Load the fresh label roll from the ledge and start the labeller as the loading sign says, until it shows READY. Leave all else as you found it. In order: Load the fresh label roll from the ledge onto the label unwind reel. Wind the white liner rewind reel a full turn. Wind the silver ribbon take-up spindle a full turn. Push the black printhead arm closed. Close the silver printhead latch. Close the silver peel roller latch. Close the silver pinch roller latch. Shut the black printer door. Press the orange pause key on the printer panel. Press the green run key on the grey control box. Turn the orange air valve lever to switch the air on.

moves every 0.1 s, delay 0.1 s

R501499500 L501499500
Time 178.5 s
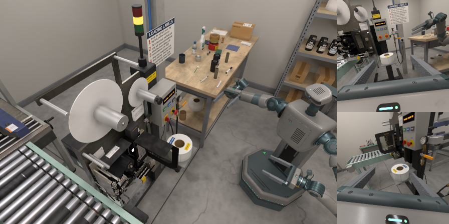C543 R603753537427529438445530578128e657799632 L656771420424507564564503576128e774809348

R501498500 L501498500
R501494500e500495500 L501494500e499496500
R501488500e500490500 L501489500e499490500
R501482500e500483499 L501482500e500483501
R502476500e500478499 L501477501e500477501
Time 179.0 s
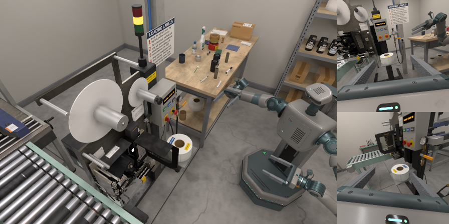C543 R603750537427529438445530578128e657796632 L656768419424507564564503576128e774807347

R502471500e500472500 L501471501e499473500
R501466501e499466502 L501466501e497470499
R501466501e499465503 L501466500e497470499
R501467500e499466502 L501467500e497471499
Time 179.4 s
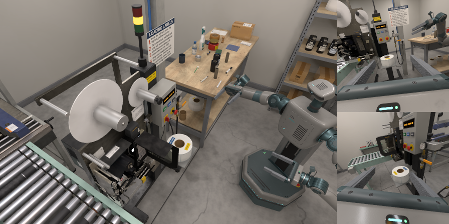C543 R603740537427529438446530578128e657785632 L655758420424507564564503576128e774797347

R501469500e500469501 L501469500e499472500
R501470500e500471500 L501470500e499472500
R501470500e500472500 L501471500e500472500
R501471500e500472500 L501471500e500472500
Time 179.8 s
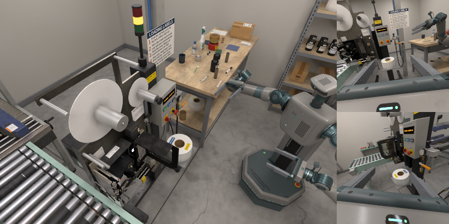C543 R603730537427529438446530578128e657775633 L655748420424507564564503576128e773787347

R501472500e500474499 L501472500e500473500
R502472500e500473500 L502472500e500473500
R502473501e500474500 L502473500e500474501
R502472501e500473500 L501472500e499474500
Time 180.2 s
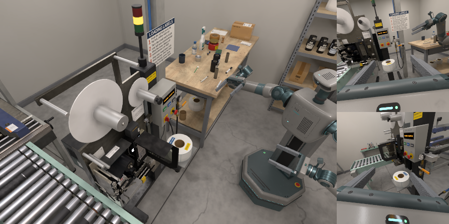C543 R603721537427529438446530578128e657766633 L656739419424507564564503576128e774778347

R501472500e500473500 L501472500e498474500
R501473500e500474499 L501473500e499475501
R501472500e500473500 L501472500e499474501
R501471500e500473500 L501472501e499473500
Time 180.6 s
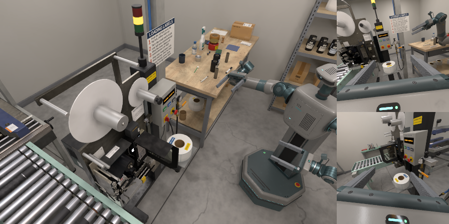C543 R603713537427529438446530578128e657757633 L655731419424507564564503576128e774769347

R501471500e500472500 L501471501e499473500
R501471500e500472500 L501471501e499472500
R501470500e500471500 L501470500e499472500
R502471501e500473499 L502472500e500472500
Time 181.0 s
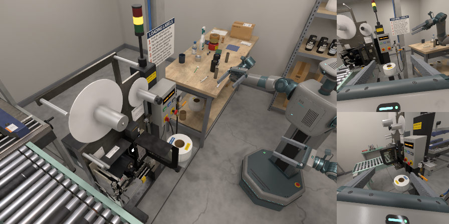C543 R603703537427529438446530578128e657748633 L655721420424507564564503576128e774760347

R502475501e500477498 L502475500e501475501
R502480500e501484497 L502481500e502479502
R501487500e501489498 L501486500e501486502
Le500493501
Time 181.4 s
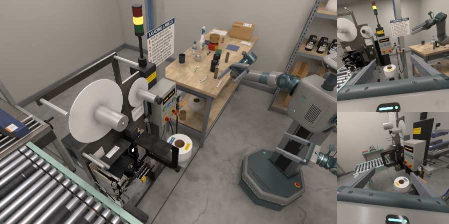C543 R603696537427529438446530578128e657741632 L656714420424507564564503576128e774752348

hold
hold
hold
B501502499
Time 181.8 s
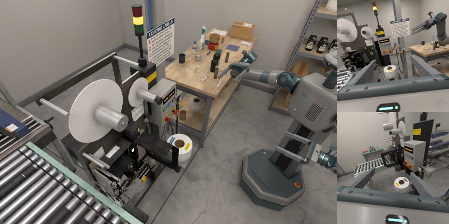C543 R603695537427529438446530578128e657741632 L655713420424507564564503576128e774751348

B503505497
B506510493
B509516490
B512521487
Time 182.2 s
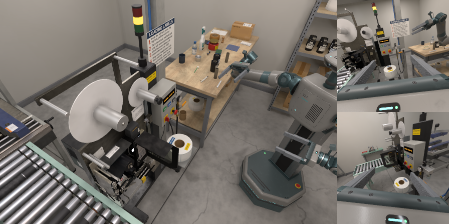C543 R604695535426529440447530579128e659741629 L653713417425507566566504575128e771751343

B514526484
B517530481
B520535478
B523539475
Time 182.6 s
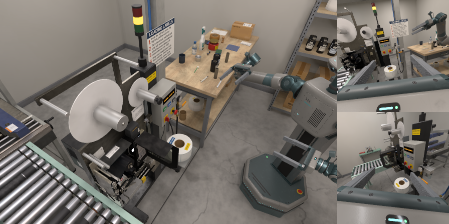C543 R605695529423529444452530582128e665741621 L647713408429507570570503571128e762751329

B525543473
B527547471
B529550468
B531553465
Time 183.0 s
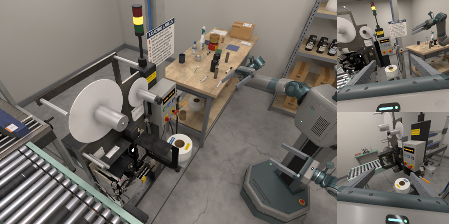C543 R605695521419529450458530586128e673741606 L639713397434507575575503566128e745751307

B533556464
B535559463
B537561461
B538563460
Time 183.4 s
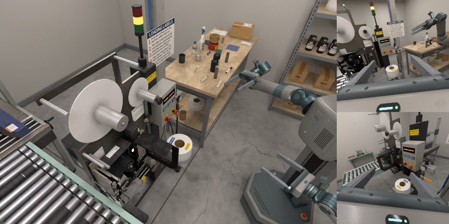C543 R605695508413529460469530590128e682741587 L623713381444507583583503556128e721751282

B538564459
B539565458
L502499500 B540566457
B540567457
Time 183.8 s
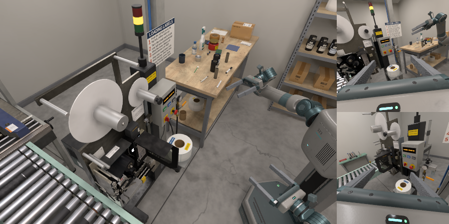C543 R604695496409529471480530593128e690741565 L606713367455507589589503545128e691751257

B540566458
B539566458
B539565458
B538564459
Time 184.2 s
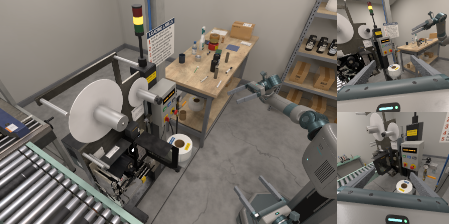C543 R601695484406529481491530595128e694741541 L590713357465507593593503535128e658751236

B538562460
B536560461
B535558462
B533556465
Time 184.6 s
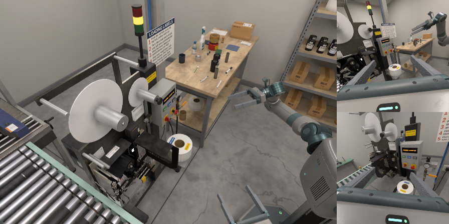C543 R596695472405529493503530595128e696741520 L569713347477507597597503523128e625751220

B531553467
B529549469
B527546470
B524542473
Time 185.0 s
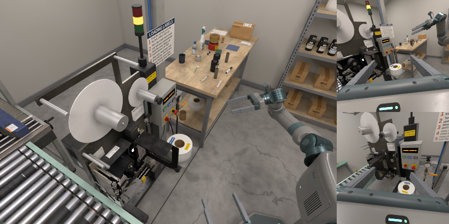C543 R592695465404529501510530595128e695741501 L555713342484507599599503515128e597751210

B521538476
B519534479
B517529481
B514524484
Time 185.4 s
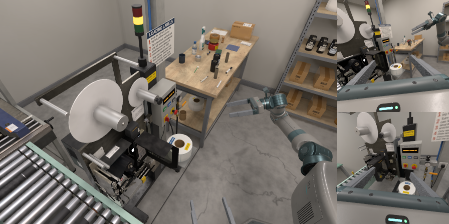C543 R589695458405529508517530594128e694741489 L543713338491507599600503508128e578751204

B511520487
B508515491
B506510494
hold
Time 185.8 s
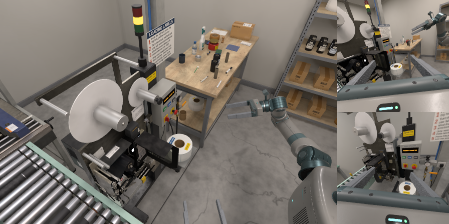C543 R587695456405529510519530593128e693741483 L538713337494507600600503506128e569751202

hold
hold
hold
hold
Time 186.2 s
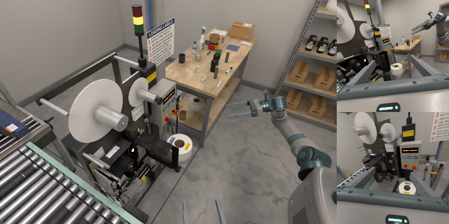C543 R588695457405529510519530593128e693741483 L539713338494507600600503506128e568751202

hold
R494503500502499501472 L499501496501500500500
R487508503503499502500 L498504493503501500500
R473517506506497504500 L494508486506502499500
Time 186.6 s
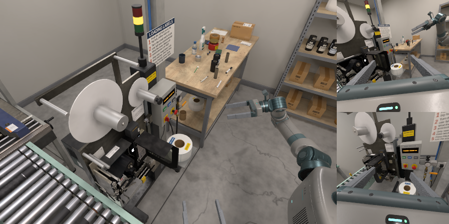C543 R585697457404528510518529594100e693742483 L538714337494506600600503506128e569752202

R462525509509496506500 L489511480509503499500
R453533510512495507500 L485513474513503497500
R449538511513494509500 L483512471515502496500
R450541511514493510500e490552472 L483509470517501494500
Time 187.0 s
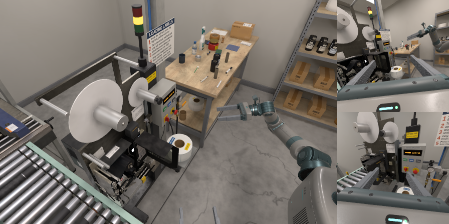C543 R569708461402519506510517598100e688756477 L533718329497492600600499503128e578764202

R452544511514493511500e495549470 L484505471517499492500
R456546511514492511500 L485502473517497490500
R459548511514491512500 L485499476516496489500
R463550511514490512500 L484496478515494488500
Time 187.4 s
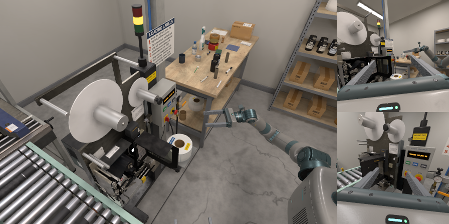C543 R554723464400506498498502600100e688770468 L527719320492474596599487504128e588778207

R467551512513490511500 L484494481514493488500
R473550512510492509500 L483493485512491487500
R479546513507494508500 L484493489511490487500
R484542513504496506500 L483492492509488487500
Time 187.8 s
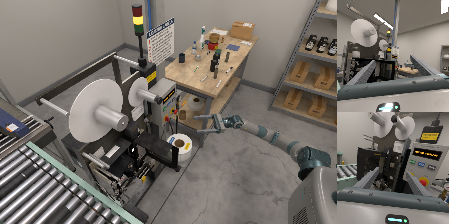C543 R544740468401496488489490599100e691769469 L521717315478463590595472511128e595783209

R488539514502498505500 L483493495507487488500
R491538515498499506500 L483494499504487489500
R493538514494500507500 L484497503502487491500
R497538516489500509500 L485498506501487493500
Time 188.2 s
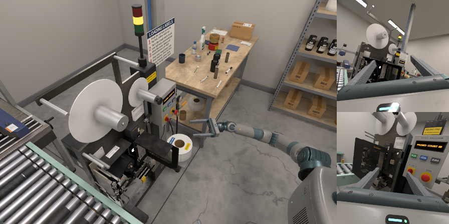C543 R541753473401489487488492599100e688778462 L515716315460463584588459523128e595777202

R501536518485501510500 L487501508499487496500
R504533519481503510500 L487504509497487499500
R505528520479505509500 L486508510494487502500
R505524520478507505500 L484511513491488505500
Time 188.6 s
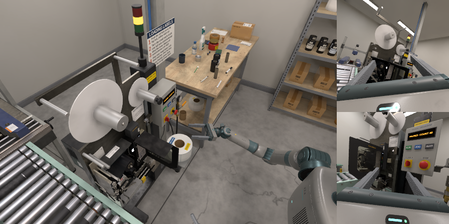C543 R542763479403478492490509599100e680795443 L511717318449465579584459536128e585759192

R504521520477508502500 L483514518488489507500
R503520519478509497500 L483516521486490509500
R501520517479509494500 L483517523485491509500
R498516514483509492500 L484517524484492510500
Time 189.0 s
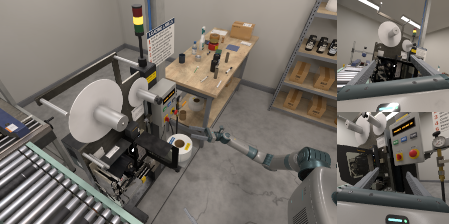C543 R542771485402480509501537593100e682797440 L504723326442472577581475552128e575749194

R496512511486509490500 L484516525484493509500
R496511509490509489500 L485516525485494509500
R500514509492508488500e519421578 L485515524485494509500
R500517509494507486500e505418570 L486516524485494509500
